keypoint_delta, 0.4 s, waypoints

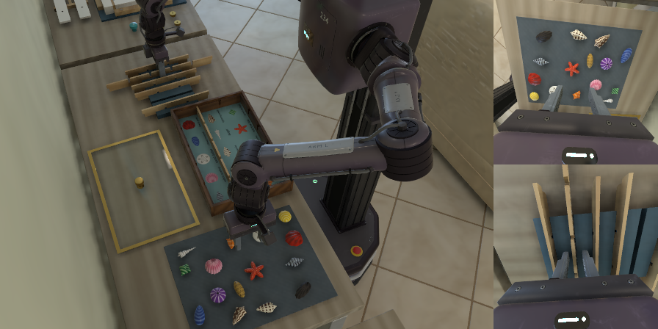R -301 1159 1340, 0 100 0, 41 0 -91, 26. L 11 1034 583, 0 100 0, -93 0 -37, 50. Base. Camera 1198, 0 79 62, 100 0 0

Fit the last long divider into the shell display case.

R500504500 L500500500501500500501500500 B500500500
